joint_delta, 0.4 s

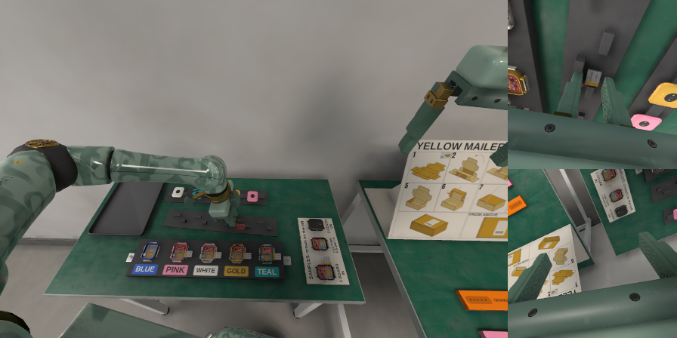R joints 129 48 -95 111 -107 124 -159, 410 -212 399, 0 0 -100, 0 100 0, 110. L joints 75 42 -99 103 95 -70 1, 428 149 22, -2 -23 -97, 99 15 -6, 25. Torso joints 329. Base. Camera 147 17 584, 66 15 -74, 22 -98 0

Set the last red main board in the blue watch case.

L500501500501500500500488 B500500500
